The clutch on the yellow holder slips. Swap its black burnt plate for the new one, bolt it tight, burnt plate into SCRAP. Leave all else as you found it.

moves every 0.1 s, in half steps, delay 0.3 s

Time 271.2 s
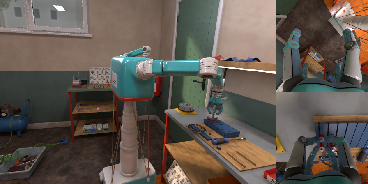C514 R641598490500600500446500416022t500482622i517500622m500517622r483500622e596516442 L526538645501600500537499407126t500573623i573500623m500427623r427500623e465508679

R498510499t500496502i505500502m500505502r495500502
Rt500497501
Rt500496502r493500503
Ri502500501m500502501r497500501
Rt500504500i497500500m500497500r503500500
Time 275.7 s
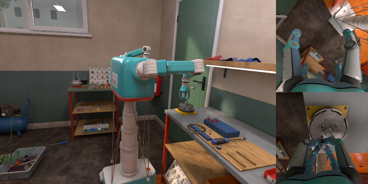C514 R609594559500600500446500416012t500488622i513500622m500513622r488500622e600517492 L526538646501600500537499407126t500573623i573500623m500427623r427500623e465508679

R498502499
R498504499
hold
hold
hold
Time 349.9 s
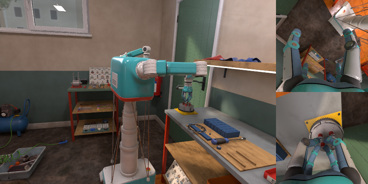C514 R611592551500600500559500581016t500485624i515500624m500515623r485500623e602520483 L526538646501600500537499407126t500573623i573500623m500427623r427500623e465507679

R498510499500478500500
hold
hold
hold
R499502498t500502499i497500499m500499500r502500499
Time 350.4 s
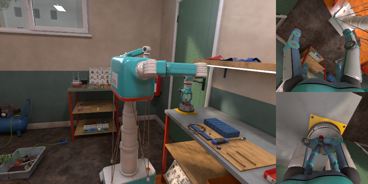C514 R611595551500600500528500596016t500485624i515500624m500515623r485500623e602522482 L526538646501600500537499407126t500573623i573500623m500427623r427500623e465507679

R499506498500506500500t500510495i485500493m500487494r514500493
R498504499500546500500t500504500i496500500m500497500r504500500
R498500499500588500500t500505498i493500497m500494497r506500497
R498502499500604500500t500505497i493500496m500495497r507500496
R498502501500608500500t500508496i490500495m500491496r511500495
R498502501500610500500t500509496i488500494m500491495r512500494
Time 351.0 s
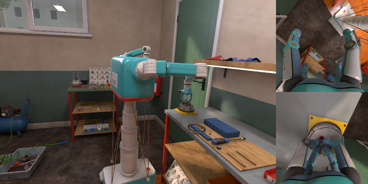C514 R611596550500600500558500581009t500488623i510500623m500510622r489500623e602522482 L525538645501600500537499407126t500573623i573500623m500427623r427500623e465507679

R498502499500610500500i487500493m500489494r513500493
R498502501500612500500t500510495i486500492m500488494r515500492e500498500
R496502501501612502500t500511494i485500491m500487493r516500491
R496502501501610502500t500512493i484500490m500486492r517500490
R496502501500610500500i483500489m500485491r518500489
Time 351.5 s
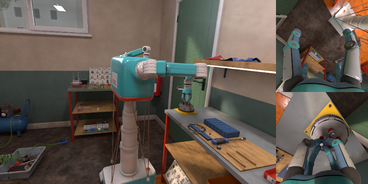C514 R611596550500600500600500503007t500489623i510500623m500510621r488500622e602522482 L525538645501600500537499407126t500573623i573500623m500427623r427500623e465508679

R496502501500610500500t500513492i481500488m500483490r520500488
R496502501500610500500t500514492i480500487m500482489r521500487
R497502503502610499500t500514491i479500486m500481488r522500486
R497502503502610499500t500515491i478500485m500480487r523500485e499494504
R497502503502608501500t500516490i477500484m500479486r524500484
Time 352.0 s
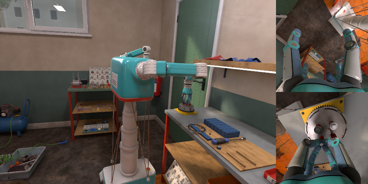C514 R611596550500600499553499415007t500489622i510500623m500510622r488500622e602522482 L525538645501600500537499407126t500573623i573500623m500427623r427500623e465508679

R497502503502610499500i476500483m500478485r525500483
R497502503502612499500t500517489i475500482m500477484r526500482
R499502504500610500500
R499502504500608500500
R499502504502610499500
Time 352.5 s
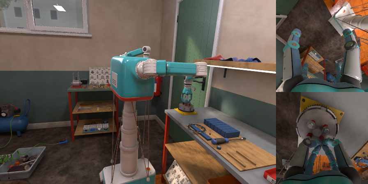C514 R611596550500600500454500411007t500490622i510500623m500510622r488500622e602521482 L525538645501600500537500407126t500573623i573500623m500427623r427500623e465507679

R499502502502610499500
R501502502502610499500
R501502502499610498500
R501502502499610498500e500494506
R501502502500610500500
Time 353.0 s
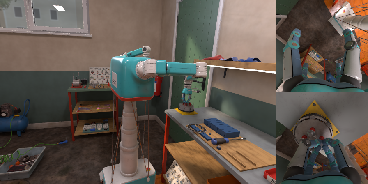C514 R611596550499600500400499494007t500490622i510500623m500510622r488500622e602521482 L525538645501600500537499407126t500573623i573500623m500427623r427500623e465507679

R501502502500612500500
R501502502500612500500
R500502500500602500500
R500502500500564500500
hold
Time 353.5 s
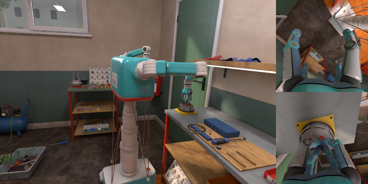C514 R611596550500600500453499588007t500490622i510500623m500510622r488500622e602520482 L525538645501600500537499407126t500573623i573500623m500427623r427500623e465508679

hold
hold
R500498500t500515490i477500484m500479486r524500484
R500496500t500508495i487500492m500489493r514500492
Rt500499500i500500499m500501500r502500499
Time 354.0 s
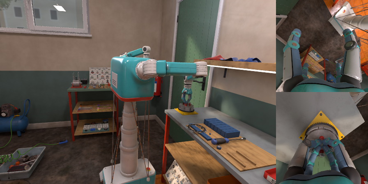C514 R611596550500600501479499598007t500490622i510500623m500510622r488500622e602520482 L525538645501600500537499407126t500573623i573500623m500427623r427500623e465508679

R499494498498494501500t500496501i505500501m500505502r497500501
R499494498498454501500t500496501i505500501m500506502r496500501
R500494500499414498500t500496501i505500501
R498498501502396499500t500499500i502500500m500502500r498500500
R498498499500392500500
R499498498500392500500
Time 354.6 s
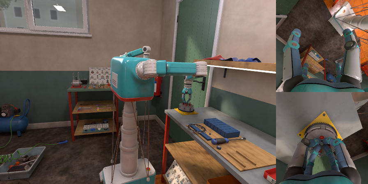C514 R611595550500600500448500585016t500485623i514500623m500515623r486500623e602520482 L526538646501600500537499407126t500573623i573500623m500427623r427500623e465508679

R498496501500390500500
R498496501500392500500
R498498501500392500500
R498498501500392500500
R499498498502390499500
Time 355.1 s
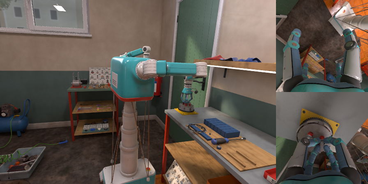C514 R611595550500600500400500499016t500485623i515500623m500515623r485500623e602521482 L526538646501600500537499407126t500573623i573500623m500427623r427500623e465508679

R499498498502390499500e501496502
R499498498500392500500
R498496501500392500500
R498496501500392500500
R498496499500390500500
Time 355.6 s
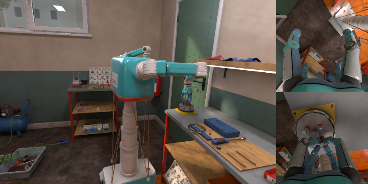C514 R611596550500600500450500414016t500485623i515500623m500515623r485500623e602521482 L526538645501600500537499407126t500573623i573500623m500427623r427500623e465508679

R498498499500392500500
R499498498502392499500
R500498500500390500500
R500498500500392500500
R498498501500392500500
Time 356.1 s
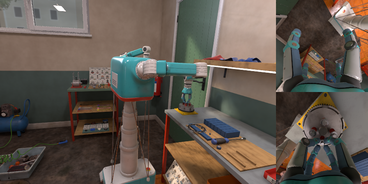C514 R611595550500600500549500413016t500485623i515500623m500515623r485500623e602521482 L526538646501600500537499407126t500573623i573500623m500427623r427500623e465508679

R498498499500390500500
R498496499500390500500
R500496500500392500500
R500498500500392500500
R498498501500392500500
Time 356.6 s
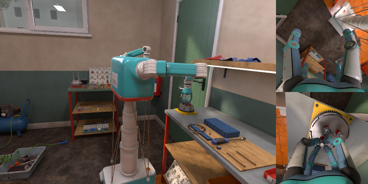C514 R611595550500600500600500498016t500485623i515500623m500515623r485500623e602522482 L526538646501600500537499407126t500573623i573500623m500427623r427500623e465508679

R498496499500392500500
R498496499500392500500
R500498500500398500500
R500498500500438500500
R498498499500478500500
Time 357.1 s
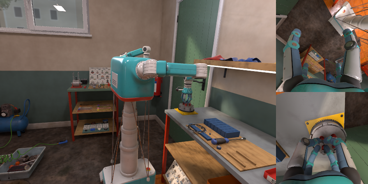C514 R611595550500600500553500585016t500485623i515500623m500515623r485500623e602522482 L526538646501600500537499407126t500573623i573500623m500427623r427500623e465508679

R498496499
hold
R500498500t500504500i496500500m500496500r504500500
R500502500t500504498i494500497m500494497r506500497
R498506501500508500500t500515492i479500488m500479488r521500488
R498504499500546500500t500503499i495500498m500496498r505500498e500500500
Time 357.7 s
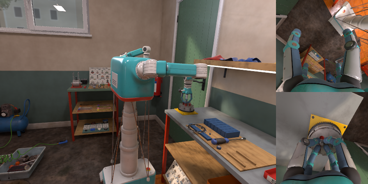C514 R611595550500600500527500596015t500486623i514500623m500515623r485500623e602523482 L526538646501600500537499407126t500573623i573500623m500427623r427500623e465508679

R498502499500588500500t500513493i480500488m500482489r520500488
R498502501500606500500t500523483i467500472m500468473r533500472
R498502501500610500500t500528476i462500462m500463464r538500462
R498502499500610500500t500527478i463500464m500464466r537500464
R498502499501610502500t500526479i464500465m500465467r537500465e500498500
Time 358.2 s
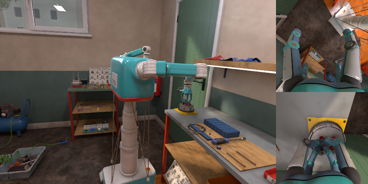C514 R611596550500600500566500575007t500490622i511500622m500510621r489500622e602523482 L525538645501600500537499407126t500573623i573500623m500427623r427500623e465508679

R498502501501608502500i464500466r536500466
R496502501500610500500m500466468
R496502501500610500500t500525480i464500467r536500467
R496502501501610502500
R496502501501610502500i465500467m500466469
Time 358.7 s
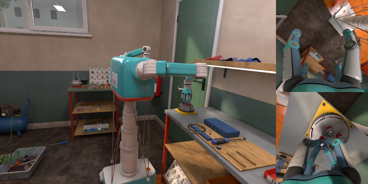C514 R611596550500600500598500482006t500490621i511500622m500510621r489500622e602522482 L525538645501600500537499407126t500573623i573500623m500427623r427500623e465508679

R496502501501610502500
R497502503501610502500
R497502503502610499500
R497502503502610499500e500498500
R499502502502608501500
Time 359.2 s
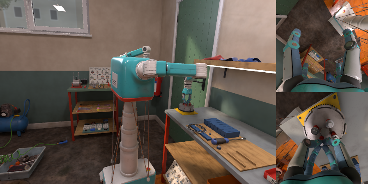C514 R611596550500600499534499406006t500490621i511500622m500510621r489500622e602522482 L525538645501600500537499407126t500573623i573500623m500427623r427500623e465508679

R499502502500610500500
R499500502500612500500
R499500502502610499500
R499502502502610499500m500471474r535500468
R499502502500610500500i464500465m500469471r536500465
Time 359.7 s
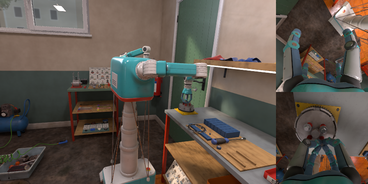C514 R611596550500600499437499423005t500490621i511500622m500509621r489500622e602522482 L525538645501600500537499407126t500573623i573500623m500427623r427500623e465508679

R500506500500610500500i467500469r532500469
R500506500500610500500i466500468m500469470r533500468e499496504
R500506500500610500500t500522482i466500466m500468468r533500467
R500506500500610500500
R500506500500610500500
